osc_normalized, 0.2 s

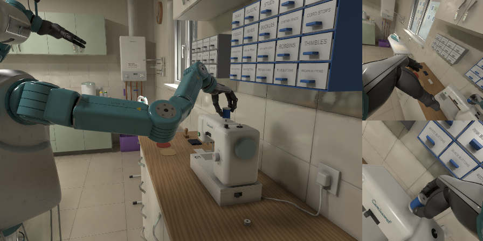R 643 -501 326, 28 -15 -95, 83 -46 32, 32, tips 15 22 124, 21 70 125, 4 69 125. L 381 43 601, 40 -79 -47, -87 -49 9, 96, tips 15 12 123, 21 -106 124, 4 -106 125. Camera -305 -847 503, 84 50 -21, 51 -86 0

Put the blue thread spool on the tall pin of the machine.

[0.000, 0.000, -0.057, 0.000, 0.000, 0.000, 0.63, 0.000, 0.000, 0.000, 0.000, 0.000, 0.000, 0.000, 0.000, 0.000, 0.000, 0.000, 0.000, 0.000, 0.000, 0.000, -1.00, 0.000, 0.000, 0.000, 0.000, 0.000, 0.000, 0.000, 0.000, 0.000]
